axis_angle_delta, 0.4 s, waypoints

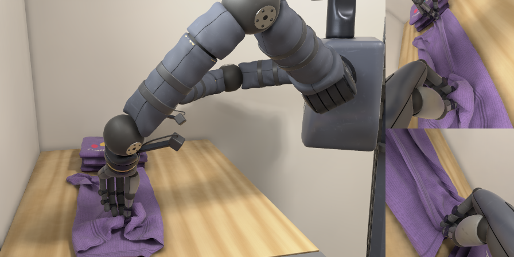R 600 159 838, 24 -1 -97, 53 84 12, 0, tips 13 42 124, 22 50 126, 3 50 125, -13 47 121, -27 49 109. L 452 450 842, 2 -2 -100, -57 82 -3, 0, tips 12 -40 124, 22 -51 126, 4 -52 126, -13 -47 122, -28 -49 110. Base. Camera 39 1234 1226, 31 -92 -23, -95 -32 -2

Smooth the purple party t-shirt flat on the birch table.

right position: 0.0 0.0 0.0; gripper: 0.0; thumb: 0.6 3.2 -1.7; index: -0.3 -1.9 -0.9; middle: 0.2 -0.9 -0.5; ring: 0.0 0.1 0.0; little: 0.0 0.0 0.0
left position: -0.4 -0.4 -0.7; thumb: 0.8 -3.4 -1.7; index: -0.3 2.0 -0.9; middle: 0.1 1.1 -0.6; ring: 0.0 -0.1 0.0; little: 0.0 0.0 0.0
base: 0.0 0.0 0.0
